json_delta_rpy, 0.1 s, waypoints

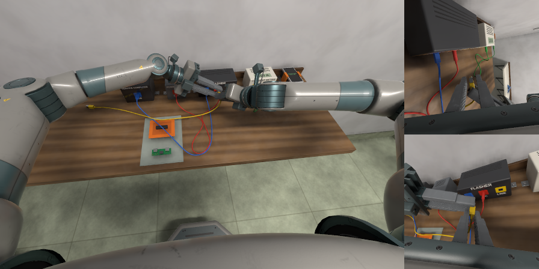R 634 -133 95, 70 36 -61, 1 -87 -50, 13. L 665 -124 99, 1 -86 -50, 1 -50 86, 24. Base. Camera 128 -8 566, 57 -6 -82, -10 -100 0

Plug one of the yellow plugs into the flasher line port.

{"right": {"position": {"x": 1.9, "y": -2.9, "z": -1.6}, "rotation": {"roll": -1.0, "pitch": -0.1, "yaw": 0.0}, "grip": 0.00}, "left": {"position": {"x": -0.4, "y": 18.3, "z": 11.0}, "rotation": {"roll": -0.2, "pitch": 0.0, "yaw": -0.1}}, "base": {"forward": 0.3, "left": 0.0, "turn_left": 0.0}}
